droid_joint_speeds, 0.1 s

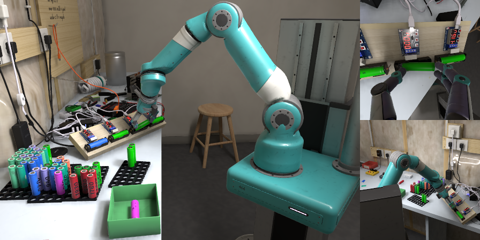R joints 67 29 106 -57 36 143, 165 -461 63, -20 -49 -85, -98 6 20, 53, tips 0 -33 122, 10 34 123, -10 33 123. Torso joints 408. Camera 817 297 427, -70 -63 -34, -66 75 0

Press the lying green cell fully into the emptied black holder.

[0.18, -0.15, 0.13, 0.71, -0.51, -0.54, 0.33, 0.000, -0.035, 0.000, 0.000, 0.019, 0.000, 0.000, 0.019, 0.000, 0.000]
